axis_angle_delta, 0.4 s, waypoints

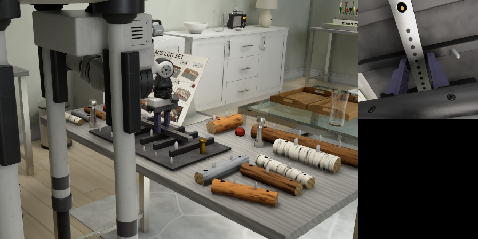R 575 249 47, -1 1 -100, -100 -1 1, 30. Base. Camera -425 -903 565, 65 69 -30, 73 -68 2

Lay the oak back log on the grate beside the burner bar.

position: 3.0 -3.8 6.9; rotation: -0.94 -0.35 0.02 0.6
base: 0.0 0.0 0.0
